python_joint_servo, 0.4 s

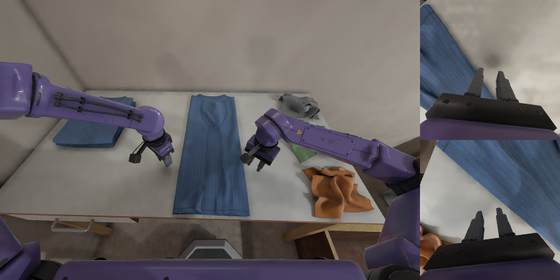R joints 81 55 97 122 49 113 -110, 418 -170 871, 0 0 -100, 64 77 0, 30. L joints 147 17 22 118 -27 -49 15, 439 172 871, 0 0 -100, 65 76 0, 30. Torso joints 678. Base. Head 0 52. Camera 126 0 1387, 62 0 -78, 0 -100 0
right.servo_j([1.421, 0.954, 1.689, 2.129, 0.848, 1.973, -1.922])
right.gripper.move(0.030)
left.servo_j([2.557, 0.302, 0.383, 2.051, -0.475, -0.858, 0.260])
left.gripper.move(0.030)
torso.move(0.678)
base.move(0.000, 0.000, 0.000)
head.move(-0.001, 0.901)

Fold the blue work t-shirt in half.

right.servo_j([1.387, 0.955, 1.715, 2.216, 0.824, 1.997, -1.659])
right.gripper.move(0.038)
left.servo_j([2.595, 0.310, 0.428, 2.161, -0.540, -0.831, 0.182])
left.gripper.move(0.038)
head.move(0.000, 0.901)
